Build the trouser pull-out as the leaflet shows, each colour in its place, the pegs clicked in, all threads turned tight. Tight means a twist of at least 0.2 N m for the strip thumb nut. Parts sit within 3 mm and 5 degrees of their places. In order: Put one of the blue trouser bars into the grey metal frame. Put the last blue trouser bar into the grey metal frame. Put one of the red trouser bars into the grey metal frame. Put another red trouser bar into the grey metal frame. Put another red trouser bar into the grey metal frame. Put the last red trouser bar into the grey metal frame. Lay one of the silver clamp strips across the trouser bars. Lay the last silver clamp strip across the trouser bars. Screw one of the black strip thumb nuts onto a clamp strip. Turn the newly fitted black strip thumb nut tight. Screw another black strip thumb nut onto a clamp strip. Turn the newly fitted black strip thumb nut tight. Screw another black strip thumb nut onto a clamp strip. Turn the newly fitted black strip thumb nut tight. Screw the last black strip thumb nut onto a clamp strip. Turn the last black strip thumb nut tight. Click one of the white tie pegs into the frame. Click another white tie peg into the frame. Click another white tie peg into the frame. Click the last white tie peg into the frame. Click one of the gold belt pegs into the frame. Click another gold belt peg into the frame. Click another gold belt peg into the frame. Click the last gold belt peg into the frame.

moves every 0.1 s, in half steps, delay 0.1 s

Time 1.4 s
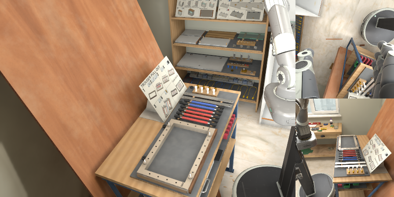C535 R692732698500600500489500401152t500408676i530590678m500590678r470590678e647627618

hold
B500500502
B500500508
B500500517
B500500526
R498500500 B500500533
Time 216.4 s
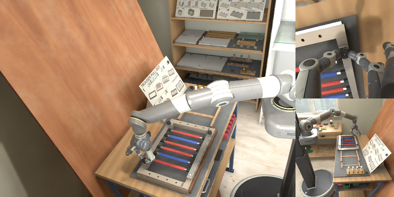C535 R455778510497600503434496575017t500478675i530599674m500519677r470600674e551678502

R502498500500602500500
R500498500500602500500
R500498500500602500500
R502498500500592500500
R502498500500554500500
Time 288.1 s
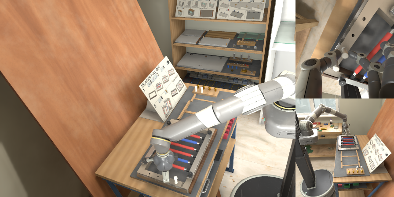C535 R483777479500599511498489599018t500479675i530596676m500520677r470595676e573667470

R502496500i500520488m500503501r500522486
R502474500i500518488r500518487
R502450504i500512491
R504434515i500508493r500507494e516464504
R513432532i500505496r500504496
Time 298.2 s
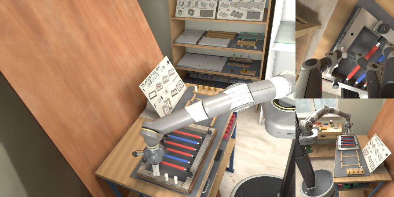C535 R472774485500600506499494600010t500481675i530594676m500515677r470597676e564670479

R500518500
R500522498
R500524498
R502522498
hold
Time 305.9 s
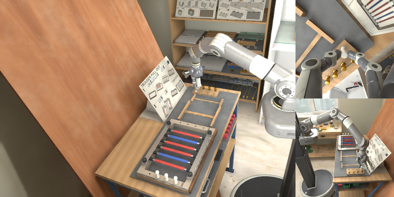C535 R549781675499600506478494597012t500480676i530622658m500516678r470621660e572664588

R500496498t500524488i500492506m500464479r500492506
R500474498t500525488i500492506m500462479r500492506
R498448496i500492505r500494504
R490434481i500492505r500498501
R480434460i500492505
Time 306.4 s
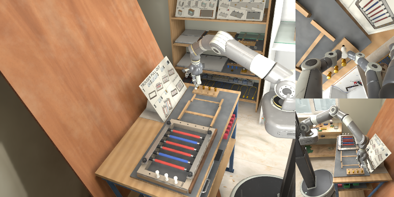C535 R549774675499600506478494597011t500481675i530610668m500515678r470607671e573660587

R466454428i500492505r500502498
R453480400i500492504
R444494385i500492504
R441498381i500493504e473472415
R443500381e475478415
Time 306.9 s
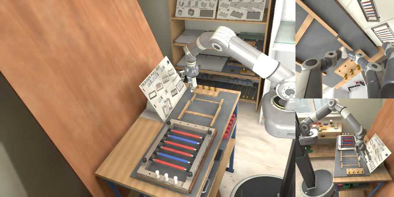C535 R537765650499600506478494597010t500481675i530598674m500515678r470602674e569646569

R443502381e483482418
R443500381e487484420
R443500379e489486420
R443500381e492490423
R443500381e494496425
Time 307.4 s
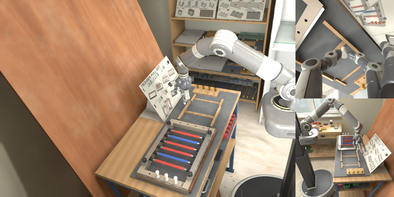C535 R521765617499600506478494597010t500481675i530595676m500515678r470602674e565641546

R443500381e496498425
R443500381e496502427
R443500381e498506429
R442500383e497508431
R442500383e499512434
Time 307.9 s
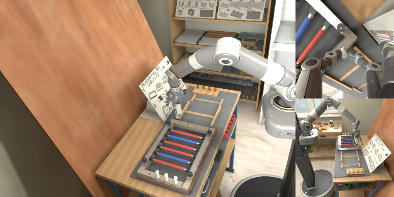C535 R505765584499600506478494597010t500481675i530595676m500515678r470602674e564640524

R443502381e501516438
R443500381e501520440
R443500381e498524441
R443500381e498526445
R443500381e498530447
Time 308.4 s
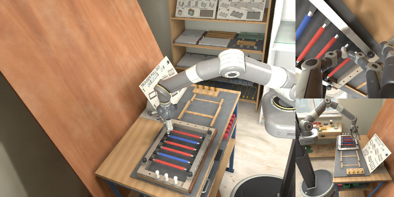C535 R489765550499600506478494597010t500481675i530595676m500515678r470602674e564645506

R442500383e497536451
R443500381e495540457
R445500381e492544463
R444500383e489550469
R444502385e487556474
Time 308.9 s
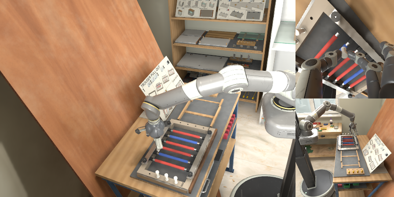C535 R472765514500600506478494597010t500481675i530595676m500515678r470602674e562659491

R447502394e484558482
R456506409
R465512430
R480524462
R491532487
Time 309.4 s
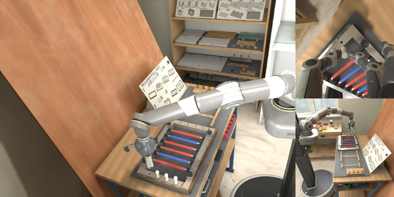C535 R461767492500600506478494597010t500481675i530595676m500515678r470602674e558673489

R498522498
R500508502
hold
hold
R500500500
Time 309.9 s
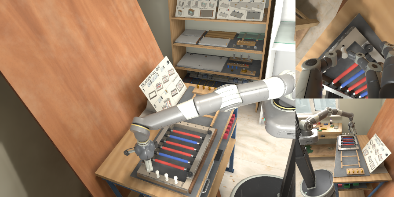C535 R461771491499600506478494597010t500481675i530595676m500515678r470602674e557676489

hold
R500504500
R500514502
R500520502
R500518500
R500516500
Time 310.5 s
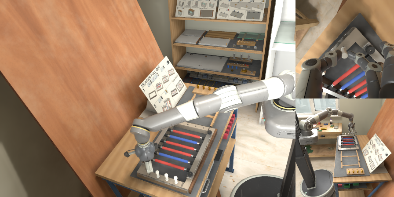C535 R461775491499600506478494597010t500481675i530595676m500515678r470602674e556678489

R500516500
R500518498
R502524498
R502524498
hold
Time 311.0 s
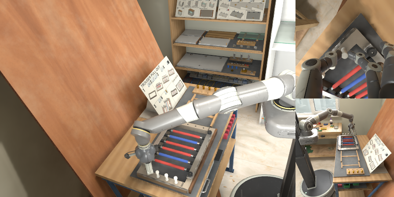C535 R461778491499600506478494597010t500482675i530595676m500515677r470602674e556680489

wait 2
R500510498
R500504500
R500500500
R500496502
R500494502
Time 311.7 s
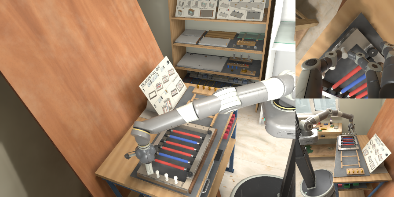C535 R461778491499600506478494597010t500482675i530595676m500515678r470602674e556680489

hold
R500496500
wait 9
R500498500t500515494m500476489r500504498
R500500500t500503499m500495499r500501500
Rt500499500m500501500
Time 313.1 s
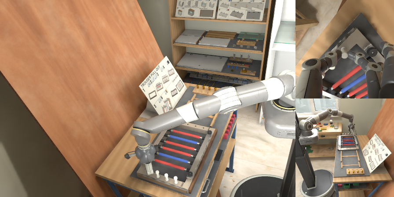C535 R461777491499600506478494597011t500481675i530595676m500516678r470603673e556679489

Rt500498500m500502500
Rt500497499m500503499
Rt500494500i500505497m500507500r500505497
Rt500493500i500517491m500507500r500513491
R500498500t500496501i500522486m500505500r500518487
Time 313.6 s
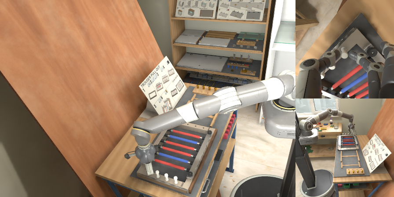C535 R461777491499600506478494597025t500475675i530601674m500523678r470605672e556679489

R500476500i500518488r500513491
R502452504i500513490r500510493
R514438520i500509493r500505496
R528438539i500506495r500505496
R545458565r500505496
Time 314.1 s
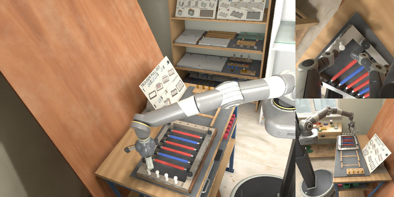C535 R463767494499600506478494597028t500473676i530622659m500525678r470616664e558673489

R563484589e530428497
R571498602i500501499r500505495
R573500607r500504496
R575500607r500504496
R577500609r500503497
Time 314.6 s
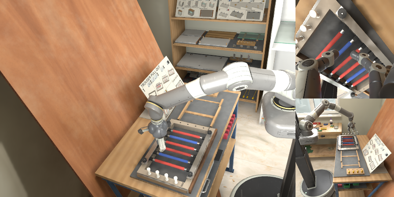C535 R480764520498600505478495597028t500473676i530624657m500525678r470620661e566652491

R577498609
R575498609e514460540
R574500611r500503497e512466541
R575500609r500503497e509468547
R575500609r500503497e508468553
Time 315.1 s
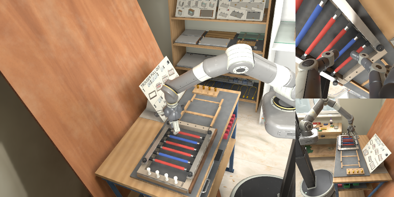C535 R501764550498600505478495597028t500473676i530625657m500525678r470618663e570639502

R575500609r500503497e506472557
R575500607e506476559
R575498607r500505496e507480561
R575498609e507484563
R575500609e505486567
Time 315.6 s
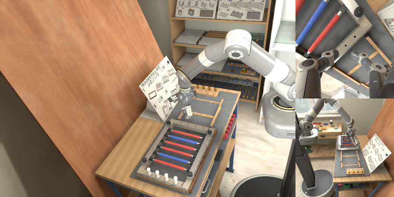C535 R524763584499600505478495597028t500473676i530625657m500525678r470619662e573630522

R575500607r500505496e507490569
R575500607r500504496e506494571
R575500609e508498571
R574498611r500504496e508500573
R575498609500500500500r500503497e510504576
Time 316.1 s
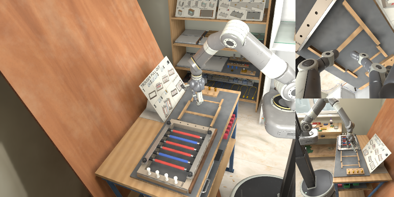C535 R543764611499600505478495597028t500473676i530625657m500525678r470620661e575628539

R575500607e512508576
R575500607
R575500607r500503497
R575500609
R575500609r500503497
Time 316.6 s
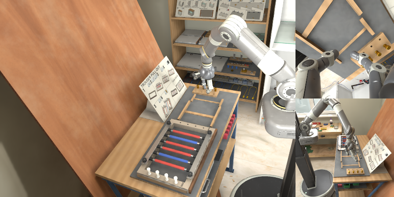C535 R564763641499600505477495597028t500473676i530625657m500525678r470619662e578631561

R571500604r500503497
R568504596r500506494
R556520577
R538538554
R519546530e496536534
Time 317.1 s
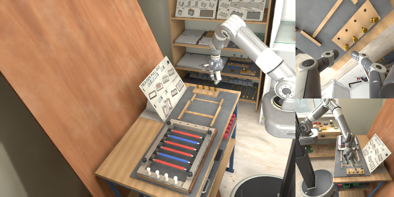C535 R582768668499600504478496597028t500473676i530625657m500525678r470619662e585641585

R507546511
R502530500
hold
R500500500
hold
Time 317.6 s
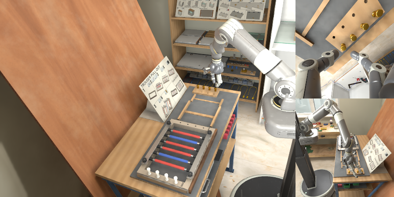C535 R583775669499600505478495597028t500473676i530625657m500525678r470619662e584645588

hold
R500510498
R500522498
R500530500
R500532500
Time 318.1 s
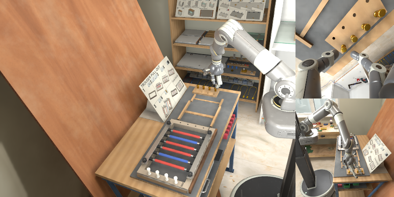C535 R583778669499600505478495597028t500473676i530625657m500525678r470619662e584646588

R500528500
R498526498t500503500m500498500
R498518500t500505500m500495500
R500508502t500505500
Rt500505500m500495500
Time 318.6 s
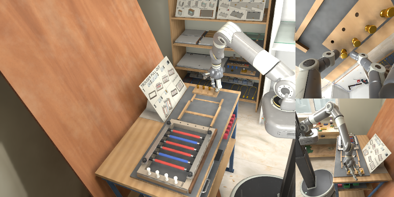C535 R583785669499600505478495597023t500476676i530625657m500522678r470619662e583651591

Rt500505500m500495500
Rt500502500m500495500
Rt500499500m500495500
Rt500508497i500498502m500489496r500505496
Rt500518492i500494505m500476488r500502499
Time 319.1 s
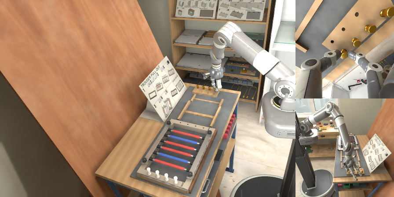C535 R583785669499600505478495597015t500478676i530625657m500517678r470619662e583651591

R500498500t500527487i500493506m500465480r500497502
R500480498t500527487i500492506m500465479r500492506
R500456498i500492506m500464480r500492506
R495438487i500492506r500492506
R487434468i500492505r500492505
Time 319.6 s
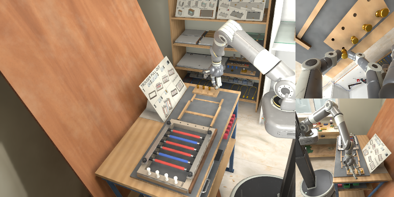C535 R583778669499600506478494597010t500481675i530614665m500515677r470613666e583648589

R476450441i500492505r500492505
R465472412i500492505r500493504
R457488393i500492505r500493504e478460421
R454496384i500492504
R453500382i500493503r500495502
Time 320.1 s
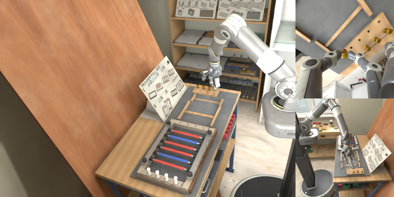C535 R575769647498600506478494597010t500481675i530602673m500515677r470602673e582634573

R454500384i500494502
R454500384i500496502r500497501
R454502384r500496501
R454500382
R454500382
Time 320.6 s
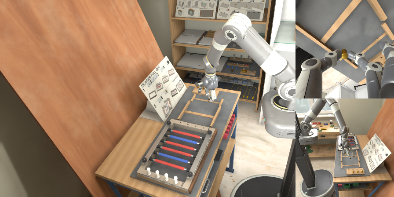C535 R562769615499600506478494597010t500481675i530595676m500515677r470595676e580626551

R454500382e499490419
R454500384e501494418
R456500389
R459502393
R465506412
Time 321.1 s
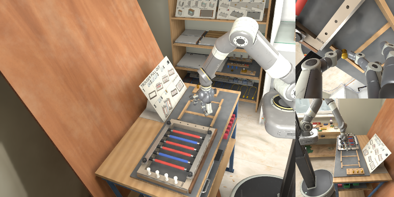C535 R549769583499600506478494597010t500481675i530594676m500515677r470594676e581622528

R473512433
R484522460
R492532483
R496524496
hold
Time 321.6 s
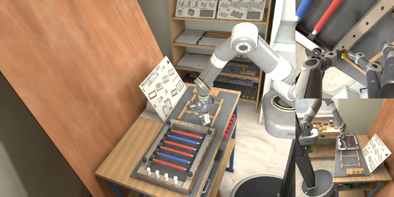C535 R544775569499600505478495597010t500481675i530594676m500515677r470594676e579625519

R502500500
hold
hold
R500506500
R502516500
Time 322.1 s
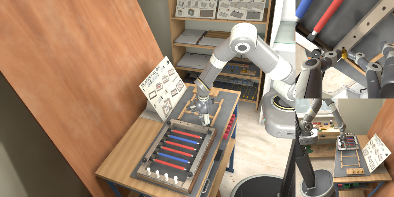C535 R544775569499600505478495597010t500481675i530594676m500515677r470594676e578625520

R500520500
R500518500
R500518500
R500518498
R500520498
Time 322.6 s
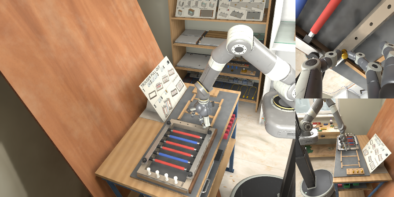C535 R544780569499600505478495597010t500482675i530594676m500515677r470594676e575628522

R500522498
R502520498
hold
hold
hold
R500510500
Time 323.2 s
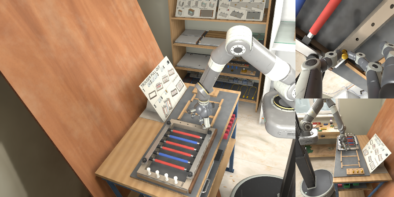C535 R544782569498600506478494597010t500482675i530594676m500516677r470594676e574629522

R500504500
R500500502
R500496502
R500496502
hold
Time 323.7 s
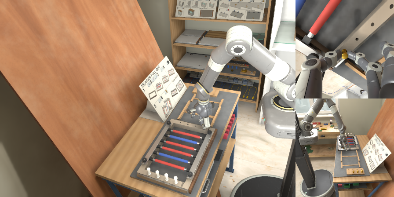C535 R544781569499600505478495597010t500482675i530594676m500515677r470594676e575628522

hold
Rt500513495m500480492
R500500500t500501500m500499500
Rt500499500m500501500
Rt500498500m500502500
Rt500497499m500503499
Rt500495500i500509496m500506500r500509496
Rt500493500i500519490m500506500r500519490
R500496500t500496501i500523486r500518490
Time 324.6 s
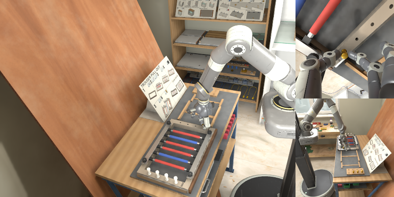C535 R544781569499600505478495597022t500476675i530599675m500521677r470599674e575628522

R500476500i500519487r500516490
R502452502i500511491r500512491
R506434515i500507494r500510492
R510432535r500507494
R519452568i500503497e518482522
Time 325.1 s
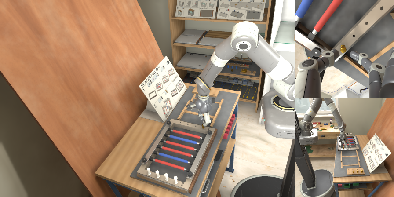C535 R545771571498600505478494597028t500473676i530620661m500524678r470620660e581623520

R527476600i500505496e497498548
R531492618e486508569
R535498624e484514577
R537500625i500504496e483518579
R535500624e485520579
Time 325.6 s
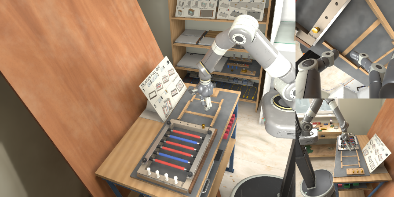C535 R552764597499600505478495597028t500473676i530622659m500524678r470624657e581622534

R535500624
R535498624i500504496
R535498624i500503497
R535500624
R535500624
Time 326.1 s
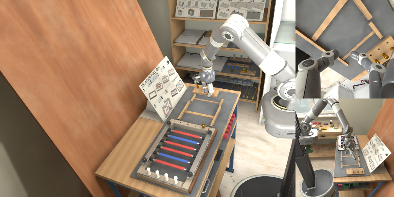C535 R562764632499600504477496597028t500473676i530622660m500524678r470624657e579629557

R535500624
R535500621e508546577
R532504610i500503497e508550573
R525520587
R518538560
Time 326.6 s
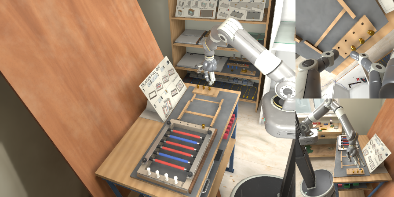C535 R571765666499600504477496597028t500473676i530621661m500524678r470624657e580642580

R509546531i500503497
R501542510
R498524502i500503497
R498506500i500503497
Ri500503497
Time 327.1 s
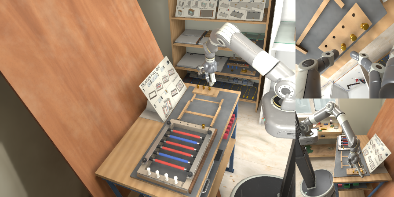C535 R573775675499600505478495597028t500473676i530619662m500524678r470624657e581651589

Ri500507494
hold
Ri500508493
R500506500i500503497
R500520500
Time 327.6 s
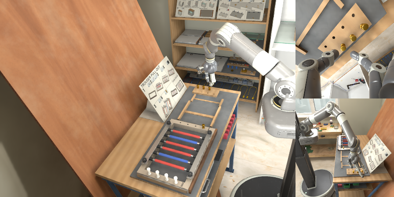C535 R573775675499600505478495597028t500473676i530624658m500524678r470624657e581651589

R500530500
R500530500
R500528500
R500528498
R502522498t500505500m500496501
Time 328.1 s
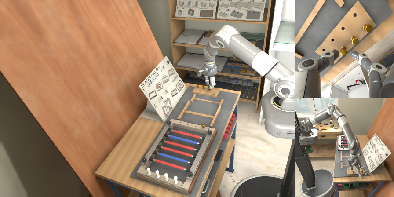C535 R573782675499600505478495597028t500473676i530625657m500524678r470624657e580655591

R500510500
Rt500505500m500495500
Rt500505500m500494500
Rt500505500m500494500
Rt500501500m500495500
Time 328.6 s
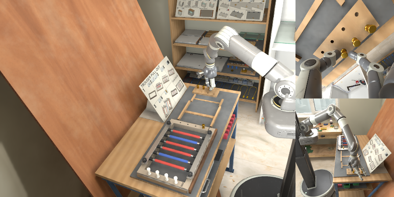C535 R573785674499600505478495597017t500478676i530625657m500519678r470624657e579656592

Rt500505498i500499501m500493497
Rt500515494i500494505m500478490r500495504
Rt500524489i500493506m500467482r500493506
R500486500t500526487i500492506m500464479r500492506
R500464500t500526488i500492506m500463479r500492506
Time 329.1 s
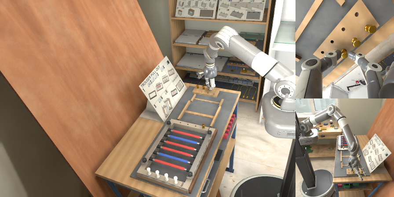C535 R573784674499600505478495597011t500481675i530619661m500515678r470619661e580656592

R497444492i500492506r500492506
R492432477t500525488i500492505m500462479r500492505
R481440452i500492505r500492505
R466464420i500492505r500492505e481454434
R457486397i500492505r500492505e474460423
